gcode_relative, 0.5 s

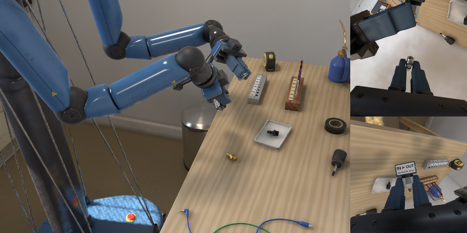R 503 137 135, 27 55 -79, -45 80 41, 20. L 548 174 202, 63 -75 -20, 61 64 -46, 15. Camera 735 -799 769, -32 74 -59, 94 35 -6

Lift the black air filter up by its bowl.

T1 G91 G1 X1.5 Y-26.1 Z1.7 A19.4 B22.3 C-23.8 S0.4
T2 G91 G1 X-2.2 Y-47.7 Z-2.5 A0.0 B0.0 C0.0 S0.0
